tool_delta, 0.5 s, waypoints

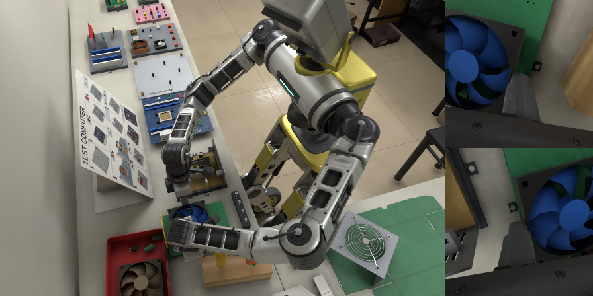R -125 954 503, 6 98 -21, 28 -22 -94, 0. L -85 954 367, 9 96 25, 31 21 -93, 0. Base. Camera 996, 0 80 60, 100 1 0

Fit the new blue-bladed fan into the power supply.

R503508420499500500500 L518465428501500501500 B500500500
